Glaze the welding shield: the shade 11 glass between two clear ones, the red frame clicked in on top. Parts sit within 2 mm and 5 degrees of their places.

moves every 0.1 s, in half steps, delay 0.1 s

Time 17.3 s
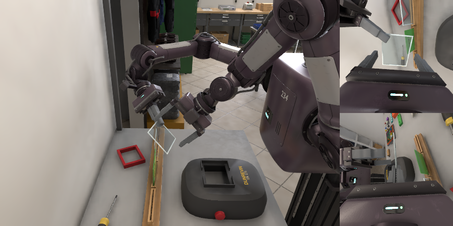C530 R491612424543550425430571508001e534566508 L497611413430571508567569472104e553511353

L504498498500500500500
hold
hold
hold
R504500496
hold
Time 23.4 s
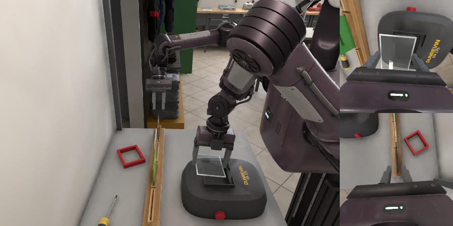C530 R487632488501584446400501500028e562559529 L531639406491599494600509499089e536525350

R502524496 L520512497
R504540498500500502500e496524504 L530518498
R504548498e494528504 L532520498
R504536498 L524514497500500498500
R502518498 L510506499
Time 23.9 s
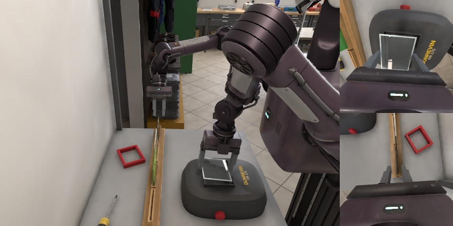C530 R487642488500584446400500500028e561564529 L538643406491599493600509499089e534527353

R502506498 L504508496
R502502498502500500500 L502512498
L502508502
L502502506
L502500504502500500500
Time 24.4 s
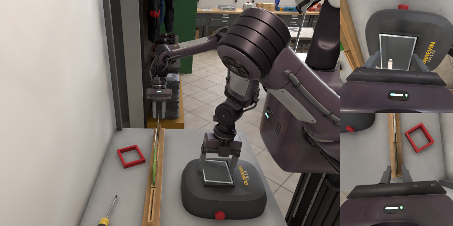C530 R487643488500585447400500500028e561564529 L538646407492599494600508499089e533528354

L502500500506500500500
R502496496 L502502498508500500500
L502502498508500500500
L506500496
L510500497
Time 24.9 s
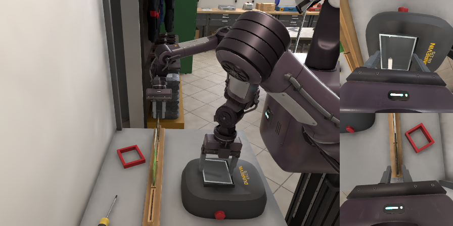C530 R487643488500585447400500500028e561564529 L538646407492600499600508499089e532529351

L508502498500500496500
L504502498501500490500
L502502496501500488500
L502504496501500490500
L502506498
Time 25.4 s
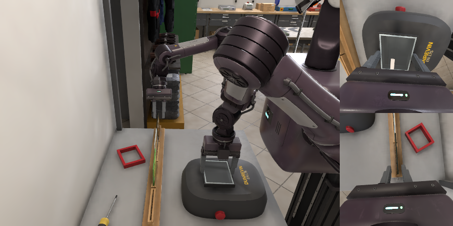C530 R487643488500585447400500500028e561564529 L539647407499600499600501499089e531531349

L502508498
L502508498e499502510
L500508498
L500504498
hold
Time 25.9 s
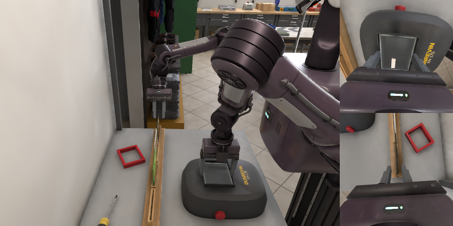C530 R487643488500585447400500500028e561564529 L539649407500600499600500499089e530532350

hold
R502498498500500500472 L502498498500500500515
hold
hold
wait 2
L502500498
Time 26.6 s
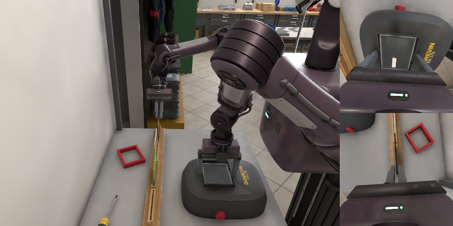C530 R487643488500585447400500500002e561564529 L539649407500600499600500499104e530532350

hold
hold
R502490498 L502490498
R502476498 L502476498
R502456496 L498460498500502502500
R502440494 L492448500500502506500
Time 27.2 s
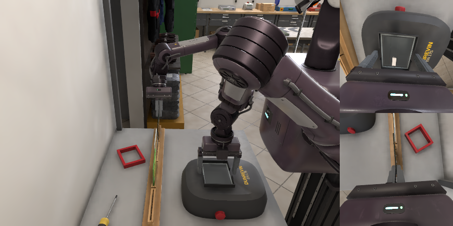C530 R487638488500585447400501500002e562562529 L538645407499600499600501499104e532529348

R505444482498502496500 L480448501501504512500
R506458460495504486500 L464456504501508520500e532466502
R506470434493504478500 L450462505498510528500
R507472416492506471500 L444462505498512530500
R510472404490508467500 L443460507500512530500
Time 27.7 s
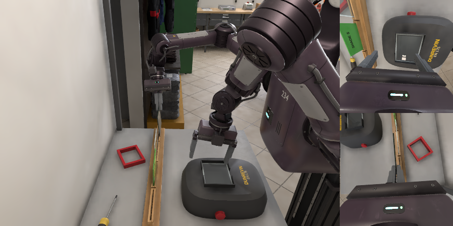C530 R488627475511581443401516503002e555558525 L527632408479598499597521491104e540521347

R510470400488508467500 L445460507500512532500
R510468402488508467500 L446460505500512532500
R510468402488508467500 L445458507500512532500e527478514
R510468402490508467500 L445458507500510532500e527480516
R508468402490508467500 L447458507500510530500e521486511
